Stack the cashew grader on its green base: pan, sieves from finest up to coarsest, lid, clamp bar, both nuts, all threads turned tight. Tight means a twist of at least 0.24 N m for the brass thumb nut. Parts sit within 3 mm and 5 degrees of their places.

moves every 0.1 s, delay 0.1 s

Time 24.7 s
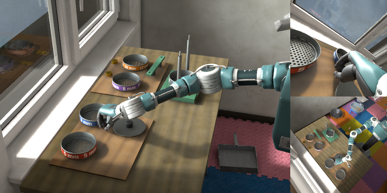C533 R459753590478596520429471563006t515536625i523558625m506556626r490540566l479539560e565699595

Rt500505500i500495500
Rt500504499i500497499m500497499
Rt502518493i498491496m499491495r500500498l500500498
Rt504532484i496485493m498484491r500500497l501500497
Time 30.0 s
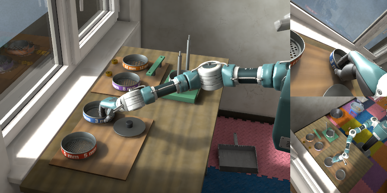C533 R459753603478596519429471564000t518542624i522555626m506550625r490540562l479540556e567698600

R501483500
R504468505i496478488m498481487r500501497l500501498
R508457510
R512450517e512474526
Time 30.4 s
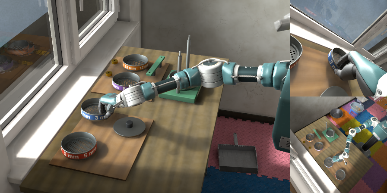C533 R459746604478596519429471564000t518542624i523554625m506550625r490540559l479540553e567695602

R516450521t500538477r499501499l500501498e515474528
R519452526e518474529
R521455529
R522456531r500502499
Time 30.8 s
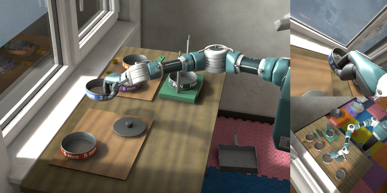C533 R465726612478596519429471564000t517542624i522554625m506550625r490541557l478541551e573685614

R523458532
R524460533
R525461534e527482522
R526463534t499538477e526482520
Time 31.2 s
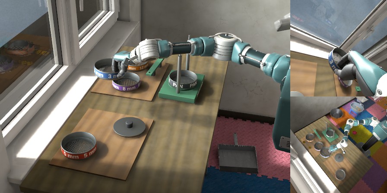C533 R474708626478596519428471564000t517542624i522554625m506550625r490543556l478542551e583677625

R527464535e528485519
R529466536e529486518
R530468537
R532469537
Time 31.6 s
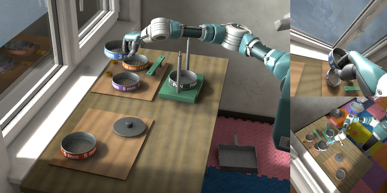C533 R485693641478596519428471564000t517542624i522554625m506550625r490543556l478542551e594671633

R533472537
R537477537t498538477
R540482536
R544490533501500500500e540500514
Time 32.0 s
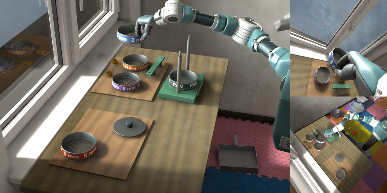C533 R499682658478596519428471564000t517542624i522554625m506550625r490543556l478542551e607668639

R546499529e544503513
R548512521e548509512
R548523514t497537477
R546533504
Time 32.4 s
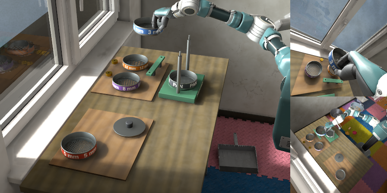C533 R517681670478596519428471563000t517542624i522554625m506550625r490543556l478542551e625670645

R543538497
R541541492
R540542490
R538543487
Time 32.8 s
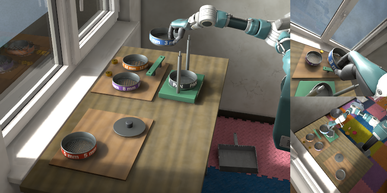C533 R536696671478596520429470563000t517542624i522554625m506551625r490543556l478542551e645676647

R537542486
R537542485
R537542484t496537477i497479489
R536541484
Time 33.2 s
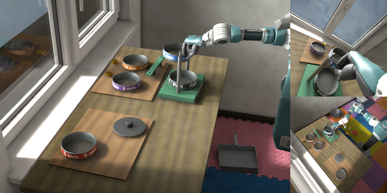C533 R551714666478596520429470563000t517542624i522554625m506551625r490543556l478542551e663678644

R533538486
R526528489e523499491
R516518492e515500494
R508509496e507500498
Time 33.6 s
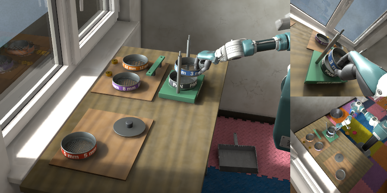C533 R565729661478596520429470563000t516542624i522554625m506551625r490543556l478542551e675678639

Rt495537478e503499500
hold
R499500499
hold
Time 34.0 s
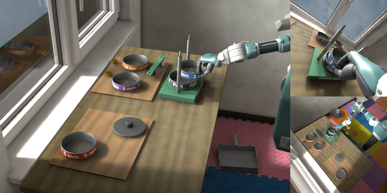C533 R567731660478596519429471563000t516542624i522554625m506551625r490543556l478542551e677678639

hold
hold
R499500499
hold
hold
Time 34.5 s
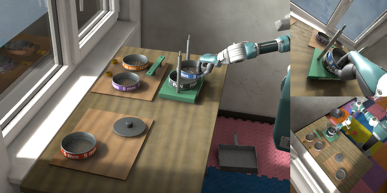C533 R566731660478596519428471563000t516542624i522554625m506551625r490543556l478542551e677678639

hold
R496501502500500498500
R491502506499500496500
R483505510497500494500
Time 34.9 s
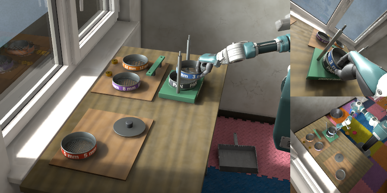C533 R565731661480596519428472564000t516542624i522554625m506551625r490543556l478542551e676678639

R479506512496500494500
R483507510497500494500
R490508506498501495500
R496510502
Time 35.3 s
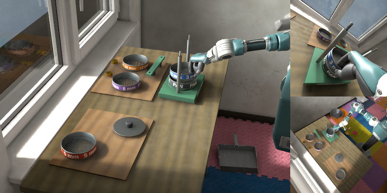C533 R558734666488598514426482565000t516542624i522554625m506551625r490543556l478542551e666680643

R498512500
R500511499
R501509499
hold
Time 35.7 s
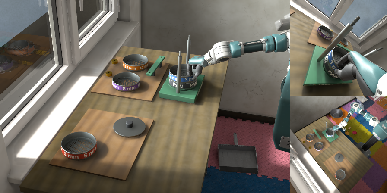C533 R558738666490599514426483565000t516542624i522554625m506551625r490543556l478542551e663681644

R501502498
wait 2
Rt496529485i498485493m498484490
Rt497510496i500495498m500494497
R500500498501500501500t500499500i500501500m500501500
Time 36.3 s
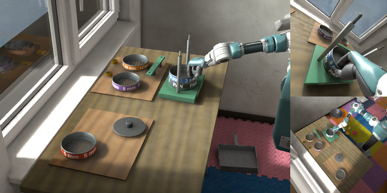C533 R558739666490598514426483565000t516542624i522554625m506551625r490543556l478542551e663681644

Rt499499500i499501500m499501500
Rt499499500i499501500m500502500
R501499499t499498500i500502500m499502500
Rt499495499i500505499m500507499r500499501l500499501
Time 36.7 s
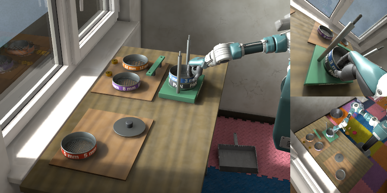C533 R558739666489598515426482565001t516539624i522557626m506553626r490543556l478542551e663681644

R500497499t499489500i501512500m500512500r500499502
R500492499t500488500i501512500m500513499r500498506l500499504
R500485499499499499500i501506501m500509500r500499504
R501475497i501501500m500504500r500499507l501499506
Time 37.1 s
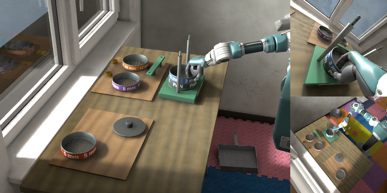C533 R558737666489598515426482565021t515530624i523567625m506565625r490542559l478540552e664681644

R502468492500498500500t500498500l501500503
R503467479501496501500r500499503l500500503
R502472466500495501500r500500502l500500502
R495481455500494501500r500500501
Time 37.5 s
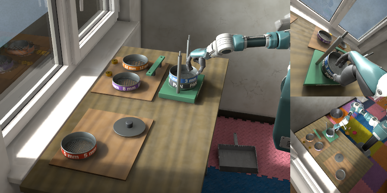C533 R558726662489598514424482563028t515525624i524568625m506569625r490540565l478540558e666679643

R487489449500493501500
R477496448500493501500l501499501e474501508
R471501449500493501500e463501510
R465504452500492501500e457501509
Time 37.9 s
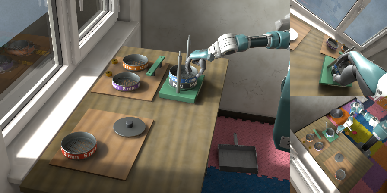C533 R554720643486598513419481556028t515525624i524568625m506569625r490540566l479539559e662679644

R462506456501492501500
R458508459500493501500
R457510461500493501500
R456510463500493501500
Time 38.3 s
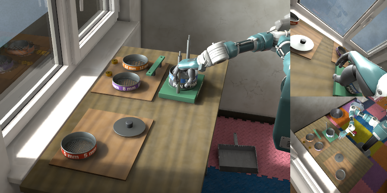C533 R538722625483598512414480546028t515525624i524568625m506569625r490540566l479539560e641681647

R455511464500492501500
R454511465500492502500e448507489
R454511466500493502500e451506487
R453511467500493502500e452506484
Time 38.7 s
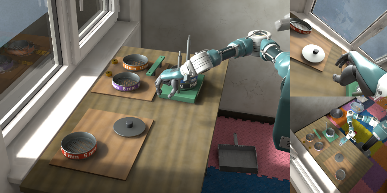C533 R520726610481598510410479537028t515525624i524568625m506569625r490540566l479539560e619684644

R453512467500493502500
R453511468501492502500
R453511468500492502500
R453510468500493502500
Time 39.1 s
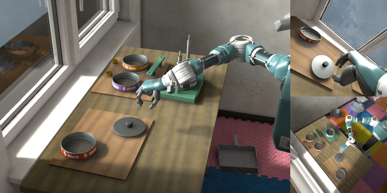C533 R500731596478597508407477527028t515525624i524568625m506569625r490540566l479539560e600688636

R453511468500493502500e460505471
R453510467500493502500e461503468
R454510467500493502500e464504466
R455510465500493502500
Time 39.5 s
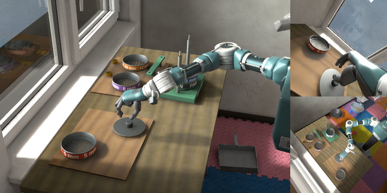C533 R480735583476597505405475518028t515525624i524568625m506569625r490540566l479539560e583690624

R456510465500493502500
R458508464500493502500
R462507466500493502500
R472505474500495501500
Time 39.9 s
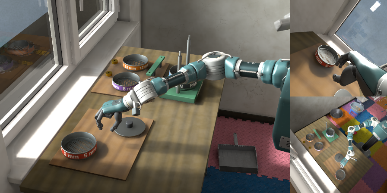C533 R462739568474597502404474508028t515525624i524568625m506569625r490540566l479539560e570693607

R483503483500497501500
R493501492
hold
R500500500
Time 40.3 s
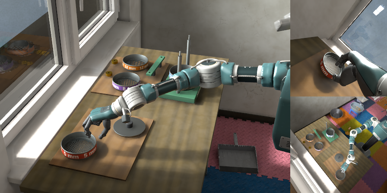C533 R453740559473596501404473503028t515525624i524568625m506569625r490540566l479539560e564694596

hold
hold
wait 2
R502501500e501497502
hold
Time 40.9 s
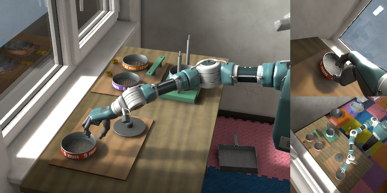C533 R453740560473596501404473503028t515525624i524568625m506569625r490540566l479539560e564694596

hold
hold
R501505499t500502500i500498500m500497500
R501512499t500504500i500495500m500495500
R501522499m500495500
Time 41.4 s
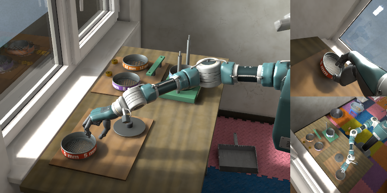C533 R453741560473596501404473503027t515525624i524568625m506568625r490540566l479539560e564693596

R501527499t500504500i500495500m500495500
R501525499t500503500i500495500m500495500
R501517499t500503500i500495500m500495500
R501509500t500503500i500495500m500495500
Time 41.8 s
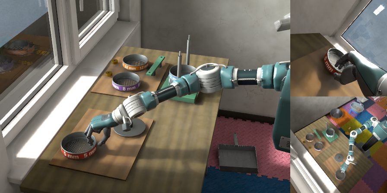C533 R453751560473596501404473503016t515530624i524561625m506561625r490540566l479539560e564699594

Rt499504500i500495500m500495500
Rt499504500i500495500m500494500
Rt500504500i500495500m500494500
Rt500504500i500495500
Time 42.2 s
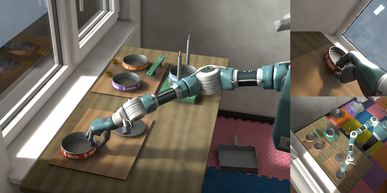C533 R453753560473596501404473503006t515534624i524555626m506555626r490540566l479539560e564700593

Rt500501500i500497500m500499499
Rt502516494i498492496m499492495r500500499l500500499
Rt504531485i495485492m498485491r500500497l500500497
Rt506541476i494481489m498480487l501500497
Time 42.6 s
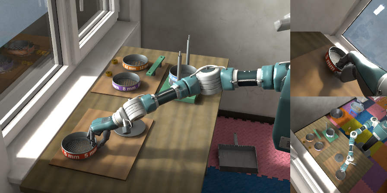C533 R453753560473596501404473503000t515536624i524552626m506552625r490540566l479539560e564700593

Rt506538477i496480489r500500497
Rt506538478i497478489m497480488r500500497l501501497
Rt505537478i495479489m497480487
R501498499r500500497l500500498
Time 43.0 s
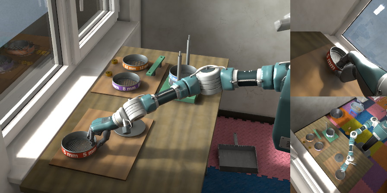C533 R453753560473596501404473503000t515539623i523552625m506551625r490540562l479539556e564700593

R501492499m498480487r500500497l500500498
R502484501
R508475507500502500500e504485516
R516468515499503500500r500501498l500501498e508482527
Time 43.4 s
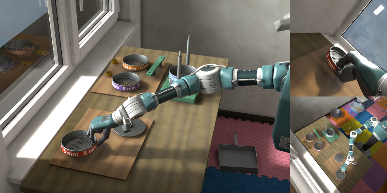C533 R453750560473596501404473503000t516539623i524551625m506551625r490540559l479540553e564698595

R526463522500504500500e516481537
R533464526500505500500e522482541
R537465528500506500500r499501499l500501499
R538467529500506500500
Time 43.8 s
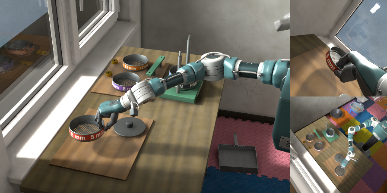C533 R463736568473596502404473508000t516539623i524551625m506551625r491541557l479541551e570691609

R539468530500505500500
R540469529500505499500r500502499e531483533
R542470529500505499500e533481531
R543471528500505499500
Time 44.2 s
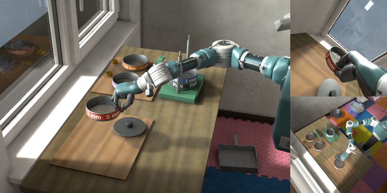C533 R478722581473596504405472516000t516539623i524551625m506551625r490542556l478541551e583685624

R543472528500506500500
R543472528500506500500
R544473528500505499500
R545474527500505499500e541485519
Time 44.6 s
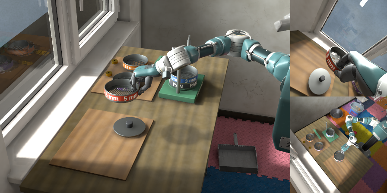C533 R496710593473596506407472524000t516539623i524551625m506551625r490543556l478541551e598679636

R545474526500505499500
R546475526500506500500
R546476527500506500500t504537478
R547476527500505499500
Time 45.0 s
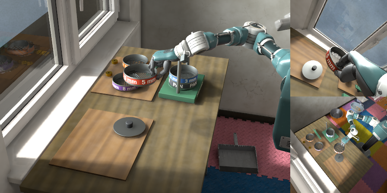C533 R515699605474596508409473531000t516539623i524551625m506551625r490543556l478541551e616674643

R547477526500505499500
R548478526501505500500
R548480526501505500500
R549481526500506499500
